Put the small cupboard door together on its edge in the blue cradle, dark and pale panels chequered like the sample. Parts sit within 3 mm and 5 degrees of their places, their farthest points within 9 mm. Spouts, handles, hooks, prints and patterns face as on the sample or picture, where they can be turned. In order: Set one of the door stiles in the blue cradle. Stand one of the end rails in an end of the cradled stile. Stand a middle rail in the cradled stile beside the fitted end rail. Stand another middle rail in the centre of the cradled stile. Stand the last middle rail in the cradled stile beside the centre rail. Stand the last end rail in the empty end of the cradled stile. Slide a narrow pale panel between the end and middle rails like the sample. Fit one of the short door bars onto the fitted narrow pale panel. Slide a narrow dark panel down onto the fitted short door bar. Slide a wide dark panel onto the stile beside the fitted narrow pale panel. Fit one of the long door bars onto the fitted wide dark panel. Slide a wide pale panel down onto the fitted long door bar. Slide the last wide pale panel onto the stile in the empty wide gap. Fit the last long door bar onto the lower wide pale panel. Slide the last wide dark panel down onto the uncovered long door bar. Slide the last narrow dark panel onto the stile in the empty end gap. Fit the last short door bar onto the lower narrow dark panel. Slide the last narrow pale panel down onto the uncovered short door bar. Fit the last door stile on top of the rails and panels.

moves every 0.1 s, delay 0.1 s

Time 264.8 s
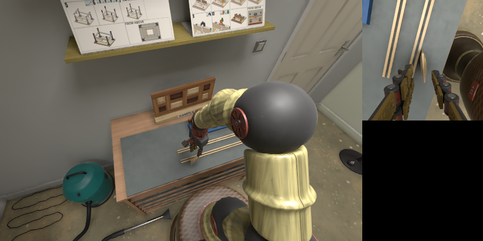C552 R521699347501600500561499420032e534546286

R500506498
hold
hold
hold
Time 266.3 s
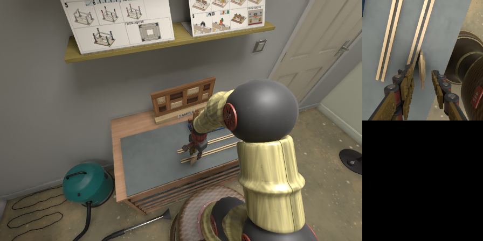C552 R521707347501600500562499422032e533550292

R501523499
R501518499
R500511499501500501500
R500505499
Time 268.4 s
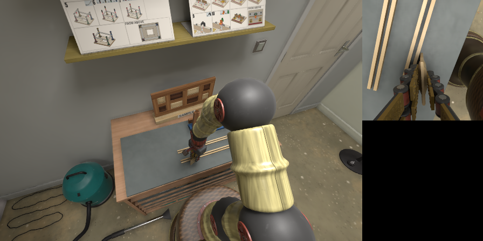C552 R521718347500600500562500422013e531555300

R505472515500503500500
R506464524500505500500
R508459531500506500500
R509457537499506500500
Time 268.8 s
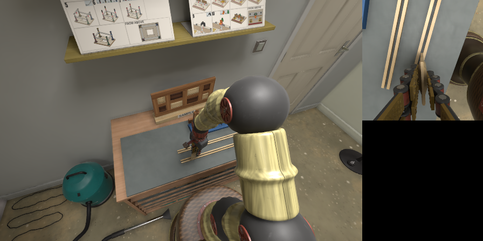C552 R523707353500600501558500419013e533550296

R510457540499506500500
R510457543500506499500
R510458544501507499500
R510459544501507500500
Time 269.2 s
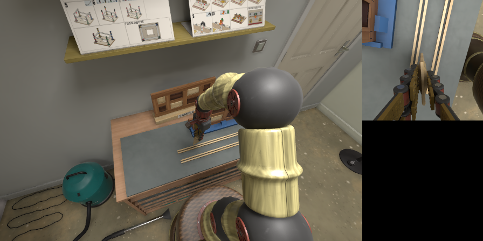C552 R527687372500600500550500414013e536546296

R510459544500507500500
R510460544500506500500
R510462545500506500500
R510466544501506500500
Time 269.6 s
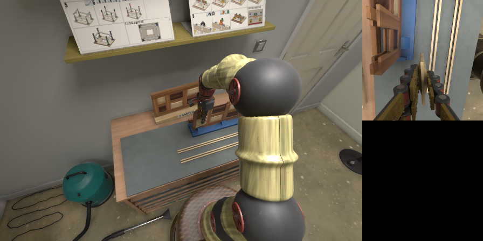C552 R530673388500600499543499410013e537546301

R510471541501506500500
R508478534501505500500
R506484526501504500500
R504491517
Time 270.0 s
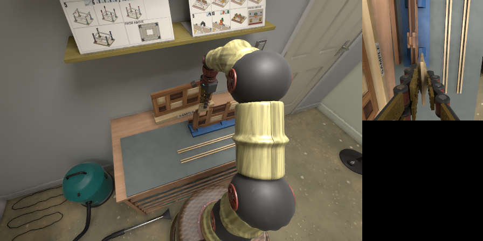C552 R534661405500600499535500406013e538547310

R502495510501501499500
R501498504500501499500
hold
hold
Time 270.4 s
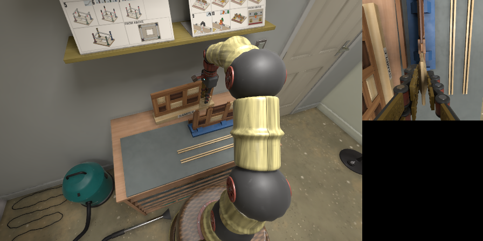C552 R535659411500600500533500406013e538549314

R500499498
hold
hold
R499498498
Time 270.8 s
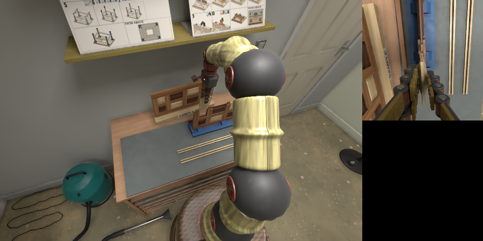C552 R535659411500600500533500405013e538549314

hold
R499498498
hold
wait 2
R500501498
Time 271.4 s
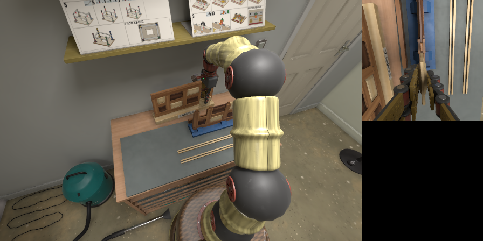C552 R534659411500600500533500405013e538549314

R500503498
R500505499
R500505499
R500507499
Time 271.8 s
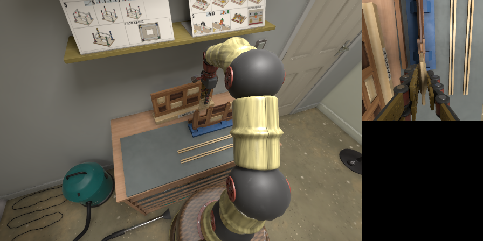C552 R535662411500600500533499405013e538550315

R500508498
R500510499
R500510499500500500500
R500511499
